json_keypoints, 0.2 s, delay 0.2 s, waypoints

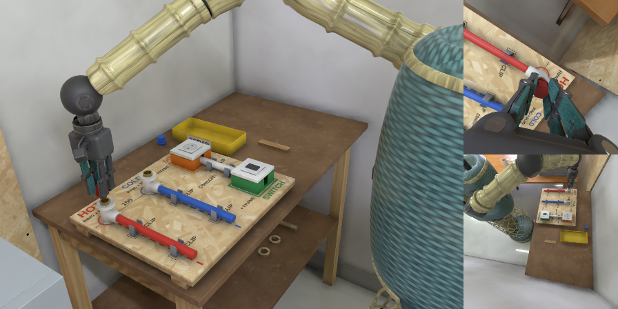R 781 232 142, 0 0 -100, 97 23 0, 21. Base. Camera 11 809 739, 48 -72 -50, -84 -54 -3
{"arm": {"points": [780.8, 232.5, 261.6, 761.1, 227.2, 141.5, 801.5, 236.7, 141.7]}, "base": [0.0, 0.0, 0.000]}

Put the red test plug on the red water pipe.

{"arm": {"points": [780.9, 229.4, 258.3, 771.7, 227.5, 138.3, 791.1, 232.4, 138.4]}, "base": [-0.1, 0.0, -0.001]}
